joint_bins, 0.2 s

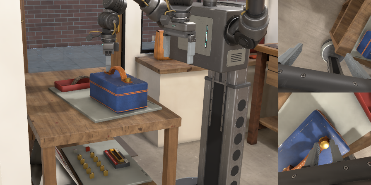R joints 127 16 -128 111 -54 25 -148, 494 -156 150, 0 0 -100, -53 -85 0, 27. L joints 143 32 -131 100 -75 41 148, 505 311 292, 0 0 -100, 0 -100 0, 110. Torso joints 707. Base. Camera 1416 1323 586, -57 -77 -30, -81 59 2

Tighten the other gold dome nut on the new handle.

128 128 128 128 128 128 121 63 128 128 128 128 128 128 128 255 128 128 128 128
